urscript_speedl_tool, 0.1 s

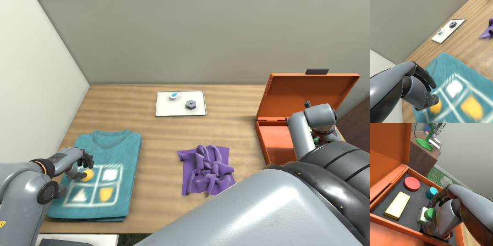R 558 617 341, 2 100 3, 99 -2 -16, 18, tips 17 21 123, 25 65 125, 6 45 64, -14 43 56. L -328 528 190, 0 100 -2, -13 -2 -99, 14, tips 17 -31 124, 25 -62 125, 6 -62 125, -14 -63 121. Base. Camera 656, 0 81 58, 100 0 0

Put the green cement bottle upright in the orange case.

speedl(in_tool([0.000, 0.000, 0.000, 0.00, 0.00, 0.00]), a=5) # right
rq_move(245) # right
set_thumb([-0.030, -0.070, 0.010]) # right
set_index([0.010, 0.060, 0.020]) # right
set_middle([0.000, 0.000, 0.000]) # right
set_ring([0.000, 0.000, 0.000]) # right
speedl(in_tool([0.000, 0.000, 0.000, 0.00, 0.00, 0.00]), a=5) # left
rq_move(217) # left
set_thumb([0.000, 0.000, 0.000]) # left
set_index([0.000, 0.000, 0.000]) # left
set_middle([0.000, 0.000, 0.000]) # left
set_ring([0.000, 0.000, 0.000]) # left
set_base([0.000, 0.000, 0.00])
